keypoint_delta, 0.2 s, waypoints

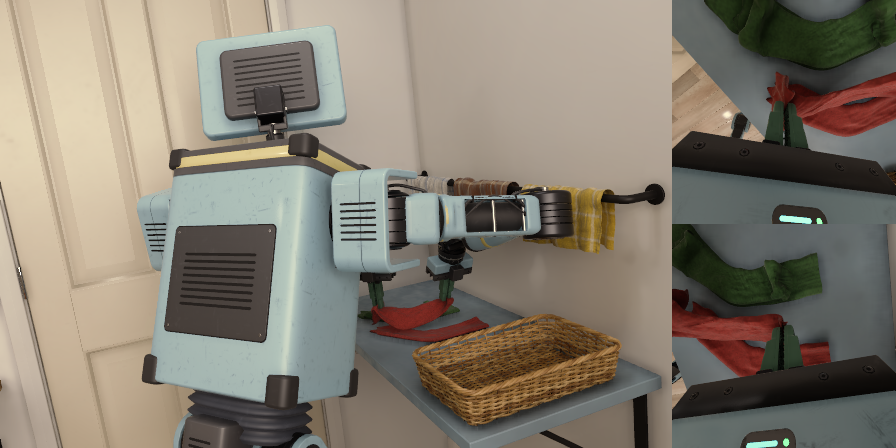R 235 472 1392, -13 93 34, 94 1 34, 4. L 54 474 1399, 3 100 6, 90 0 -43, 4. Base. Camera 1352, -2 17 98, 99 13 0

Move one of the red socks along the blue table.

R501501500496501498504501501 L500501500505500498497500502 B500500500
